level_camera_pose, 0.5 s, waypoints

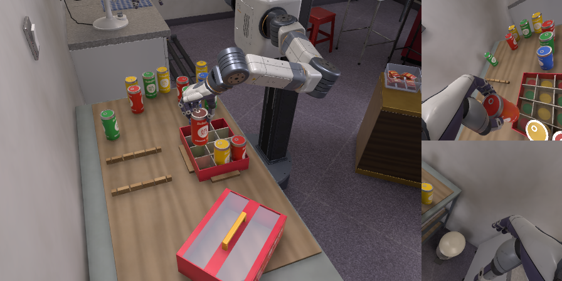R -287 515 1536, 0 100 0, -94 0 -34, 96, tips 15 -12 123, 21 106 124, 4 106 125, -13 107 122, -28 104 102. L -36 584 778, 0 100 0, 90 1 -43, 45, tips 15 -17 125, 24 -76 125, 6 -76 125, -10 -43 56, -22 -42 51. Camera 1649, 0 66 75, 100 0 0
R428629634500600500406500466096t500500500i500500500m500500500r500500500l500500500 L491646444500600500590501457045t500500500i500500500m500500500r500500500l500500500

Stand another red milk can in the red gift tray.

L495646441500600502590501457030t501481496i499510498m500509497l501501501
